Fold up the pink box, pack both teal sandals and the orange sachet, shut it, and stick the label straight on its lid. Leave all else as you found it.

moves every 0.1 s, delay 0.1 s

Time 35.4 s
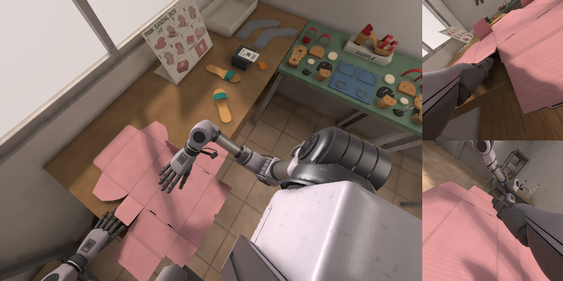C569 R469668279489598486434482427030t555604574i530643597m505654602r480645598l456622585e556651277 L392697217506599516463517409027t555396574i530359600m505349606r480355597l456378585e447635161

Li500499498m500497496
Li500498496
Li500499498
Li500499499
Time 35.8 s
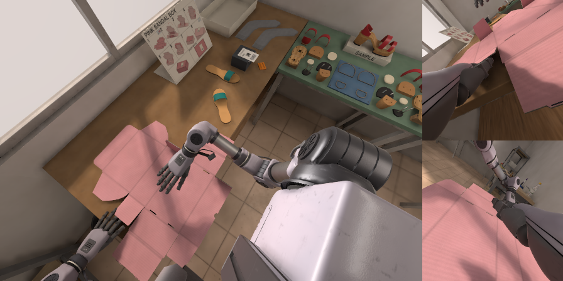C568 R470668279488598487434483427030t555604574i530643597m505654602r480645598l456622585e557651277 L393697218506598516463517409026t555396574i530359600m505350606r480355597l456378585e447635161

R500500501 L499500500i500500499m500496495
R499500501 Lm500496494
Lm500496494
Li501496494m500496494
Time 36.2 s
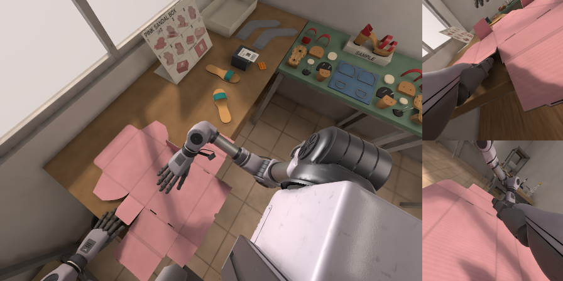C568 R470668279488598487434483427030t555604574i530643597m505654602r480645598l456622585e557651277 L392697217506598516463517409026t555396574i530362603m505349605r480355597l456378585e446635161

Lm500496493
Ri500500501 Lm500496493
Rt512491506i499495507m500497503r500499500 Lm500497493
Rt523465522i498484516m500489510r501494506l500498502 Lm500496492
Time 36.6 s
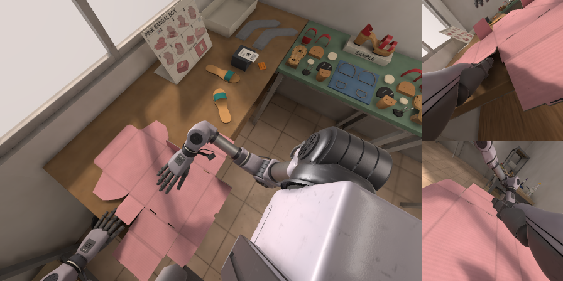C568 R469668279488598487434483427030t556604574i530643597m505654602r480645598l456622585e557651277 L392697217506599516463517409028t555396574i530360601m505347603r480355597l456378585e446635161

Rt512436539i497475520m500473518r502485514l501496505
Rt475415543i497469519m500462518r503472519l502489511 Lm500498494
Rt444421528m500471512r503475514l504483515 Lm500498496
Rt448448509i499489505m500483504r502481508 Lm500499498
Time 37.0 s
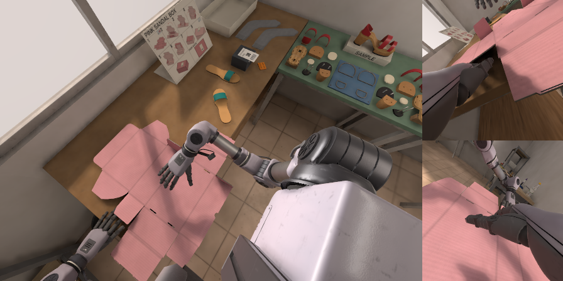C568 R470668279488598487434483427074t559526621i527612621m505618623r482621616l458614594e557651277 L392697217506599516463517409029t555396574i530359601m505345596r480355597l456378585e446635161

Rt474474498m500492501r501489504 Lm500499500
Rt488490497i500499501l501496502 Lm500500501
Lm500500502
R500501500t496505501i499495501m500498500r500498501l500499501 Lm500500502
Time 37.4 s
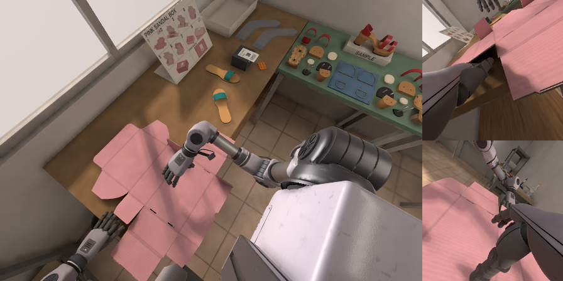C568 R470668279488598487434483427096t518489623i526606624m505607625r484607621l460602603e557651277 L392697218506599516463517409029t555396574i530359601m505344596r480355597l456378585e446635161

R498510496502500498500t498509501i499491501m500495500r500495500l501497502
R496521491505500495500t499508501i499489501m500492500r501492500l501495503 Lm500500501
R495527486506500494500t500506500i499494500m500490500r501490500l502493504 Lm500500501
R495528486507500494500t500505500i500495500m500495500r500495500l502493503
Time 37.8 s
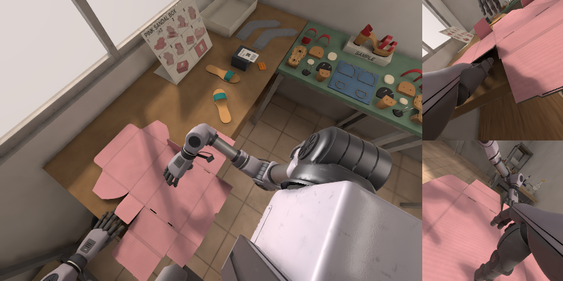C568 R469674277493599492433489427085t515497624i525595626m505600625r485599622l461598605e554651270 L392697218506599516463517409029t555396574i530359600m505345599r480355597l456378585e446635161

R496528489506500495500m500495500r500495500l501497501 Lm500501501
R496525492505500496500t500503500m500498500r500496500l501497501 Lm500502503
R498521496t500509500i500495500m500496500
R499519498t500501500i500499500l501497501 Lm500501502
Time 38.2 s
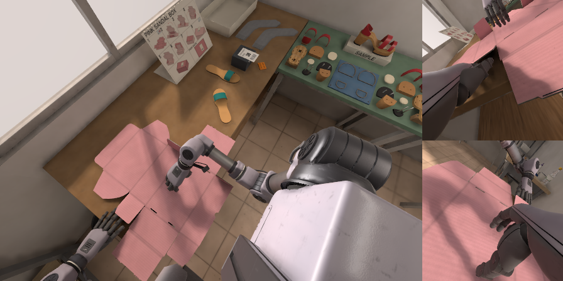C568 R467686273500600500433500426076t515502624i525592625m505594625r485593622l462592608e552651262 L392697217506599516463517409028t555396574i530359600m505346602r480355597l456378585e446635161

R500512500t500498500i500501500 Lm500500499
R502511500t499497500 Lm500501501
Ri500503500
Ri500504500 Lm500498498
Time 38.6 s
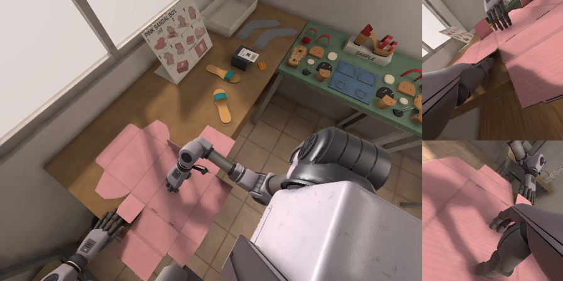C568 R467687273499600500433499426072t516503624i524589625m505592625r485592622l463590608e552651262 L392697217506598516463517409027t555396574i530359600m505349604r480355597l456378585e447635161

Lm500499498
Rt498497500i500505500m500500501 L502499500m500499498
Ri501506500 L509492506503501498500m500498497
L518484513507501497500
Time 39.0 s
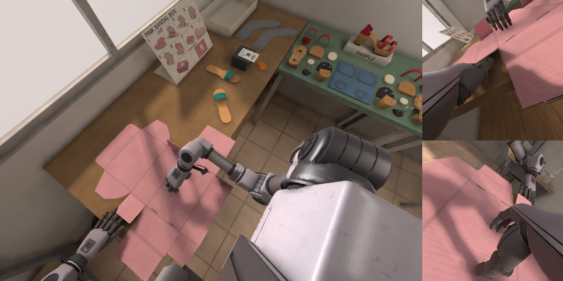C568 R466687272499600500433499426073t516503624i524590626m505592625r485592622l463590608e552651262 L393697218507598517463518409027t555396574i530359600m505349604r480355597l456378585e447635160

L525482519509501496500
Ri500499500m500501502 L528483522508501496500
Rt497498500i500498500 L528489525504500498500
R503510502500500499500i500498500 L527495527500499500500
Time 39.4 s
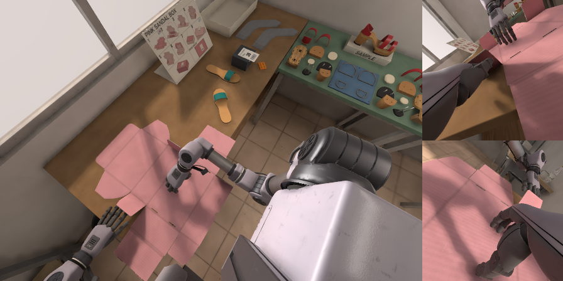C568 R466687272499600500433500426076t516502624i525594626m505591625r485592622l463590608e552651261 L403689227512596527463529412027t555396574i530359600m505348603r480355597l456378585e455639159

Ri500498500m500502502 L527503529497497501500
Ri500499500m500503502 L525510527494495503500
Rt497498500 L521517521493495503500m500498499
Rm500503502 L514522514493496502500
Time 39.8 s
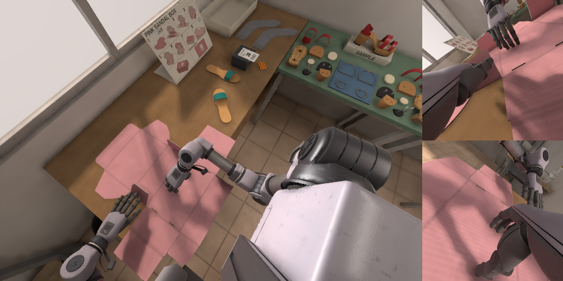C568 R466687272499600500433499426074t516502624i525592626m505591625r485592622l463590608e552651261 L414692238507597521467523408028t555396574i530359600m505347602r480355597l456378585e464645163

R503511502m500503502 L507516507m500499499
hold
L494491493503502499500i500498497m500501501
Rt496497500m500504502 L486478485507505498500i500498496
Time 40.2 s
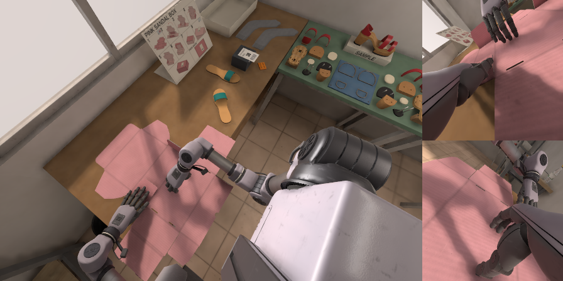C568 R466687272499600500432499426074t516502625i525592626m505591625r485592622l463590608e552651262 L416696240506598518469519407029t555396574i530359600m505346601r480355597l456378585e465645164

L477477475508506497500i500500499m500504503
Rt496496499 L473486468507505497500m500500499
Rt498499499i500499500m500502500l500502500 L475496460505503498500i500500499m500500499
Rt499505500i500496500m500499500 L481503453i501496495m500496494
